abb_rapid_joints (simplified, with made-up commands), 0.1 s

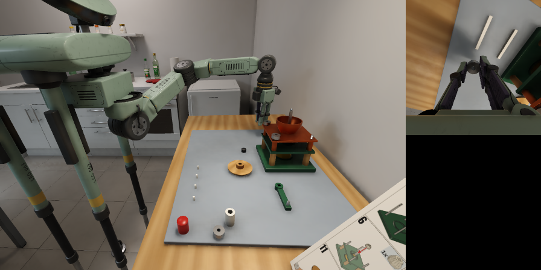R joints -63 112 90 81 68 94 -41, 756 199 96, -1 0 -100, 39 -92 0, 26. Torso joints 611. Base. Camera 551 -617 429, -7 89 -45, 100 6 -4
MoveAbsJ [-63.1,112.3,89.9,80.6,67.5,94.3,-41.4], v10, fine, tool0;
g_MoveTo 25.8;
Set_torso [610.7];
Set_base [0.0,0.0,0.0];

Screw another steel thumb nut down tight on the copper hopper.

MoveAbsJ [-55.0,115.4,93.6,71.4,64.8,94.9,-67.3], v400, fine, tool0;
g_MoveTo 17.7;
Set_base [0.0,-0.2,0.0];
